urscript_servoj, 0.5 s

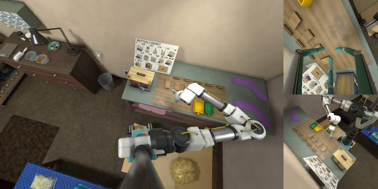R joints 67 93 -67 137 -112 77 130, 402 -361 113, 37 -12 -92, -9 98 -16, 41, tips 0 -31 200, 22 12 200, -21 13 199. Torso joints 330. Base. Camera 94 -15 1031, 35 -3 -94, -9 -100 0
servoj([1.1681, 1.6255, -1.1630, 2.3907, -1.9592, 1.3414, 2.2752])
rq_move(195)
set_thumb([0.000, -0.031, 0.200])
set_index([0.022, 0.012, 0.200])
set_middle([-0.021, 0.013, 0.199])
set_torso([0.330])
set_base([0.000, 0.000, 0.0000])

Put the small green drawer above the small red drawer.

servoj([1.1911, 2.0977, -1.4075, 2.2640, -1.7469, 0.9507, 2.5831])
rq_move(194)
set_index([0.021, 0.013, 0.200])
set_base([0.000, 0.000, 0.0003])
